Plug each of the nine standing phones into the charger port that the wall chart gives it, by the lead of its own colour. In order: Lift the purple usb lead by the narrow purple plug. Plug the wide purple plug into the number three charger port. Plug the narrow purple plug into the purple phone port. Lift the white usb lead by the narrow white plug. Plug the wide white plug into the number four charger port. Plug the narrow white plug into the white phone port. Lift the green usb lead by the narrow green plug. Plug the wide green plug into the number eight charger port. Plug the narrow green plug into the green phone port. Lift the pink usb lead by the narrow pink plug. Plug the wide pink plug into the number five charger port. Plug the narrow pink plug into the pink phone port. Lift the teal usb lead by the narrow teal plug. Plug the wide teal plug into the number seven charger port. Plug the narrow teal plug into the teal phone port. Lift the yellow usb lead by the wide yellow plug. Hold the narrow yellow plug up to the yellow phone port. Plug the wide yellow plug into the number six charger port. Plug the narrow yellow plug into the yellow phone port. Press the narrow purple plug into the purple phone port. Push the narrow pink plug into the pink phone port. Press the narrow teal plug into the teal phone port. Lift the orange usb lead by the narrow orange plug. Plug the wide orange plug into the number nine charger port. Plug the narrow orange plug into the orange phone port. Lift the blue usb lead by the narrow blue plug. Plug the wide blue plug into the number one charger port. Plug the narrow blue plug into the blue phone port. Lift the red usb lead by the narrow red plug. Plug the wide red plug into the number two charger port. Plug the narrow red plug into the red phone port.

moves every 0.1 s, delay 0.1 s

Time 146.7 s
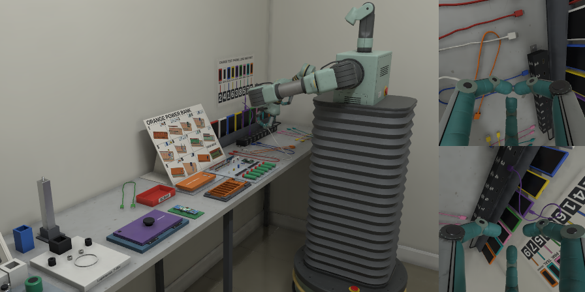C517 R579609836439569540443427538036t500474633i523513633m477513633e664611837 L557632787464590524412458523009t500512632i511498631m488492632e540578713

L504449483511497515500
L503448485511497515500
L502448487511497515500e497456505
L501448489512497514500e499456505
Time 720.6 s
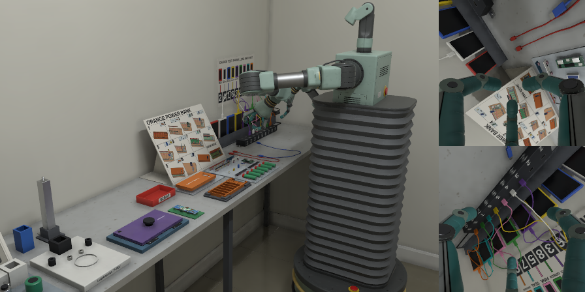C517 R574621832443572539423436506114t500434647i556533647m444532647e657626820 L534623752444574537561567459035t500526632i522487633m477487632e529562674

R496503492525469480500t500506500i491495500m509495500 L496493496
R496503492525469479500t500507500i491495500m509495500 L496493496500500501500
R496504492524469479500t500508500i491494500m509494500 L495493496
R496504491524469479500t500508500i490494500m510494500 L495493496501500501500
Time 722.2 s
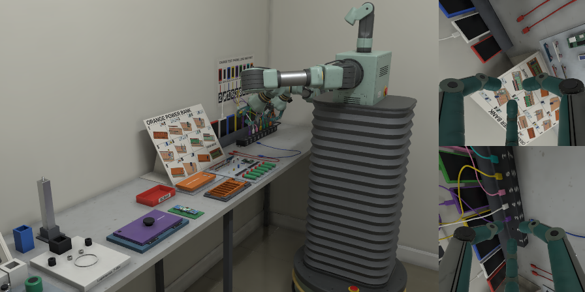C517 R566632820459579546520557420027t500476647i517510646m483510646e643605833 L524614746441570539558571461035t500526632i522487633m477487632e531557660

R488537479513477484500t500508498i495497498m506496498 L488485491502500502500
R487548477507486491500t500501501i504503502m496502502 L490487493
R489548480503494496500i500500501m499500501 L495492495
R493537487t500503499i495497498m505497498
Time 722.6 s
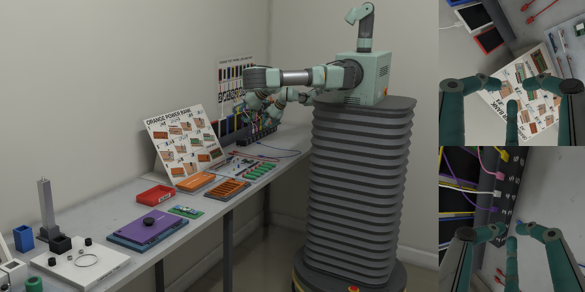C517 R561646813462580547550560438018t500480645i514508645m486508645e638609827 L519609744439568541557573462035t500526632i522487633m477487632e532555655

R497521494t500500501i503501501m497502501
hold
hold
hold
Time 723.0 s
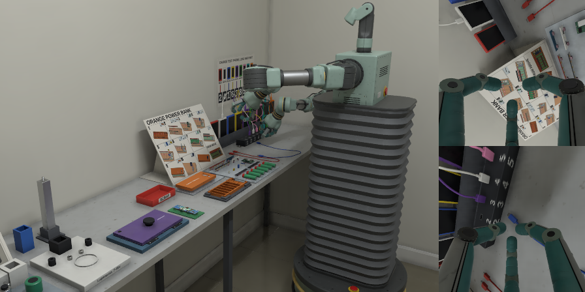C517 R559653811462580547551560439021t500480646i516509646m484509646e638611825 L519609743439568541557573462035t500526632i522487633m477487632e532555654

hold
hold
L502499501
L502499502
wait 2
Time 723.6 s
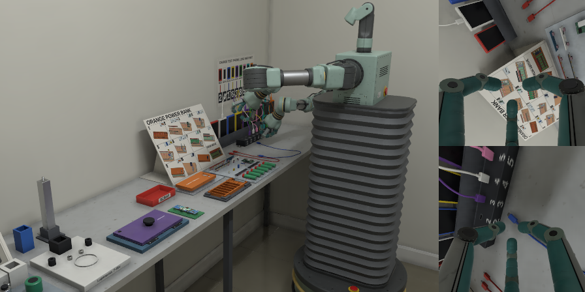C517 R559653811462580547551560438024t500480647i517510646m483510646e638611825 L519609743439568541557573462035t500526632i522487633m477487632e532555655

hold
R493508508500502501500
R485517516499504501500
R484522518
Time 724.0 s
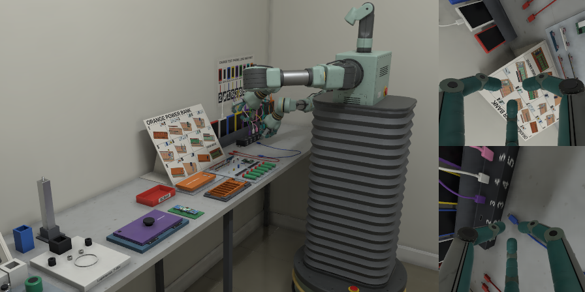C517 R557656813463580547549560437024t500480647i517510646m483510646e637611825 L519609744439568541557573462035t500526632i522487633m477487632e532555655

R488521513
R495518507
R498515504500500500500
R501509502
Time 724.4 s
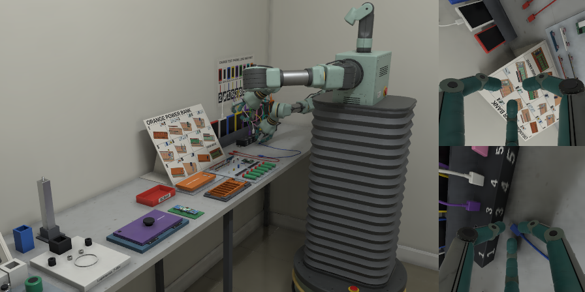C517 R554663817463580548548560436024t500480647i517510646m483510646e636612824 L519609744439568541557573462035t500526632i522487633m477487632e532555655

hold
Ri500502501
R501502501t500505500i497501501m502500501
Ri496500501m503500501
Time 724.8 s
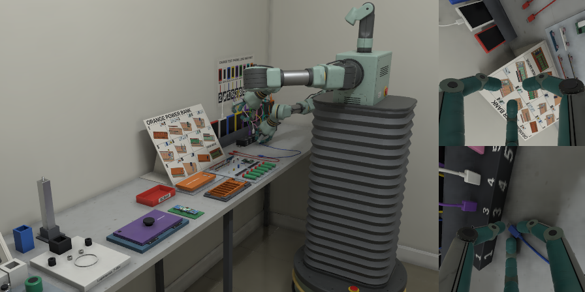C517 R553664817463580548548560436021t500480647i517507646m484508646e636612824 L519609743439568541557573462035t500526632i522487633m477487632e532555655

Rt500505500m503500501
Rt500505500i496500501m503500501
Rt500505500i496500501m504500501
Rt500505500i498501501m504500501
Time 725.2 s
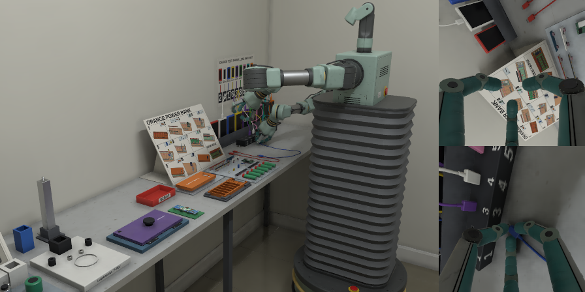C517 R553664817463580548548560436011t500487647i513505646m487505646e636612824 L519609744439568541557573462035t500526632i522487633m477487632e532555655

Rt500505500i500503500m499502500
Rt500505500m499503500
Rt500505500
Rt500501499i496501500m503500500
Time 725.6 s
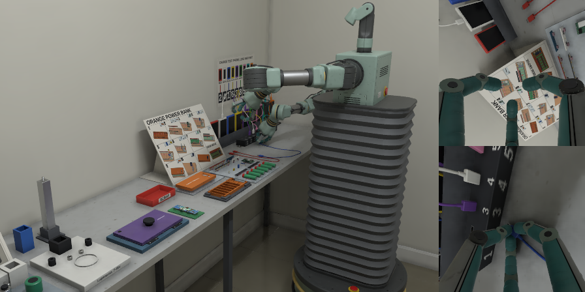C517 R553664817463580548548560436007t500493647i513505646m487505646e636612824 L519609744439568541557573462035t500526632i522487633m477487632e532555655

Rt500503497i492498497m508498497
Rt500506495i488496495m512495495
Rt500506496i488496494
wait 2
R505496497
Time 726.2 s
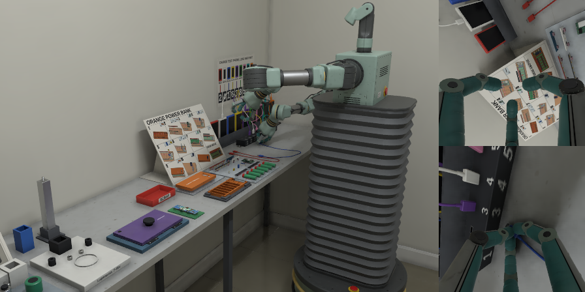C517 R553665817463580548548560436003t500496644i512504645m488504646e636612824 L519609744439568541557573462035t500526632i522487633m477487632e532555655

R508493493
R511495488
R512498486i489497495
R510501489t500499500i493499497m507499497
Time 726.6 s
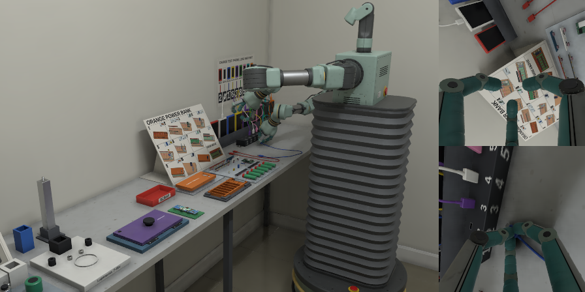C517 R556664814463580548548560436003t500496644i512504646m488503646e637613823 L519609744439568541557573462035t500526632i522487633m477487632e532555655

Rt500490502i500503500m500503500
Rt500485503i505506501m495506501
Rt500486502i506507501m495507501
Rm495506500
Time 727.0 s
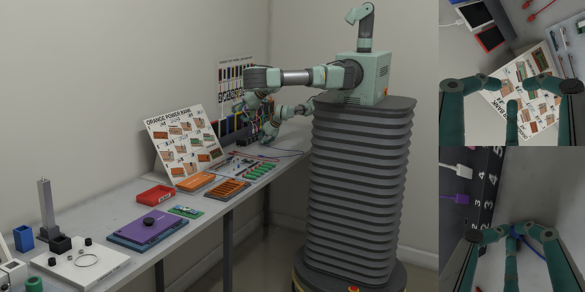C517 R557664812463580548548560436017t500483646i514507646m486507646e638614823 L519609744439568541557573462035t500526632i522487633m477487632e532555655

Ri505504501
Ri504504501m496504501
hold
Ri503504501
hold
Rm497503502
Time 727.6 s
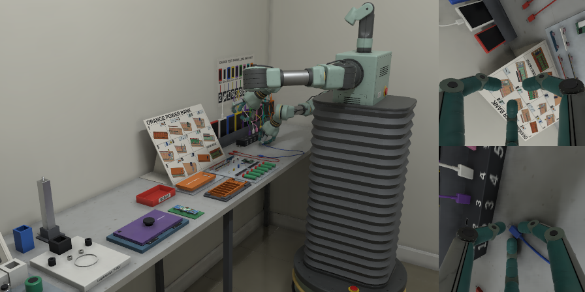C517 R557663812463580548548560436024t500480646i518510646m483510646e638614823 L519609744439568541557573462035t500526632i522487633m477487632e532555655

Ri502504502
hold
R502499499
R502494499
R501486500499501500500
R501475501493505499500
R500468503485510497500i499498500m501499500
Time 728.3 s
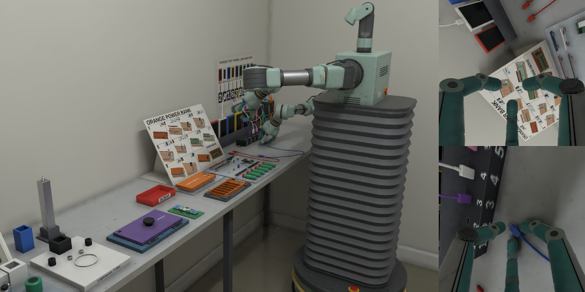C517 R557661812464580547548559435028t500480646i519513648m481512648e637613823 L519609744439568541557573462035t500526632i522487633m477487632e532555655

R500471504476516493500i498497499m502498499
R500479505470521490500
R500486505468525487500
R500491504469526486500
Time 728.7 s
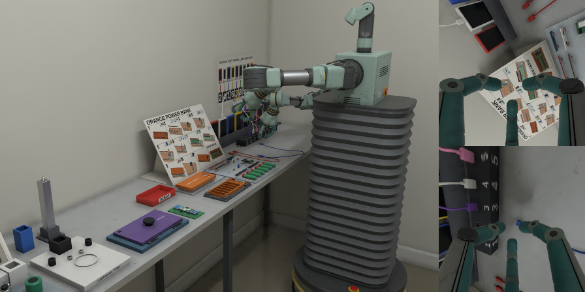C517 R557653813479594528536534413025t500480646i518511647m482511647e633607825 L519609744439568541557573462035t500526632i522487633m477487632e532555655

R500493503475522486500
R500495501481517488500
R501497501489510493500
R502498500495505497500
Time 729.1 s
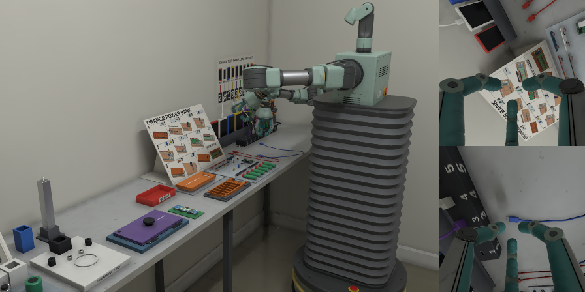C517 R557651813498600502515502401025t500480646i517510647m482511647e627601825 L519609744439568541557573462035t500526632i522487633m477487632e532555655

hold
hold
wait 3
R501499501
hold
